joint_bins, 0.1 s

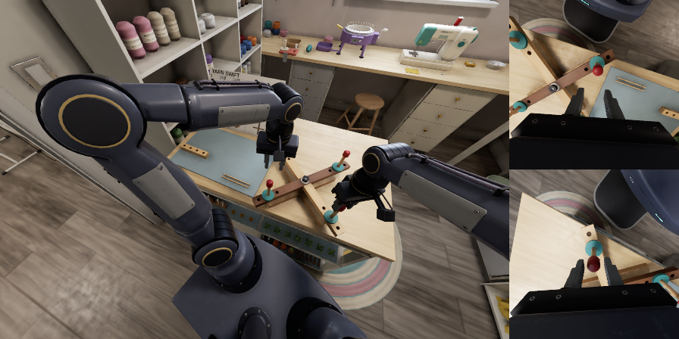R joints -29 24 8 105 -21 65 0, 372 -38 179, 0 0 -100, -74 68 0, 36. L joints -30 0 -13 112 -20 75 50, 339 201 235, 0 0 -100, -46 89 0, 36. Torso joints 469. Base. Head 37 54. Camera 30 45 674, 47 36 -81, 61 -80 0

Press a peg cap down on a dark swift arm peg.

128 128 128 128 128 128 128 83 127 125 130 133 128 127 132 83 128 128 128 128 128 128
